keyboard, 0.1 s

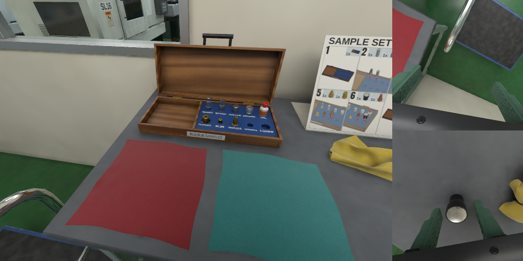R 645 329 193, 8 99 10, -86 2 52, 50. L -406 119 184, 0 100 0, -100 0 -9, 110. Base. Head -5 40. Camera 368, 0 64 77, 100 0 0

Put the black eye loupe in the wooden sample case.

R> x4
